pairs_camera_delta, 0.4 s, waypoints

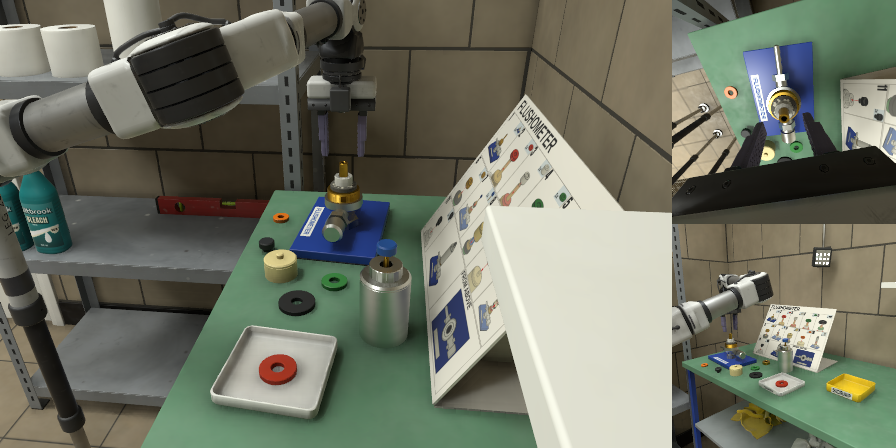R 13 -132 902, 2 88 47, 99 3 -10, 52. Base. Camera 477, -1 -88 -47

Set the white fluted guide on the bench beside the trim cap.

position x=+1 y=+46 z=+25 rotation rx=+0.1 ry=+0.0 rz=+0.0 | base forward=+0 left=+0 turn_left=+0.0
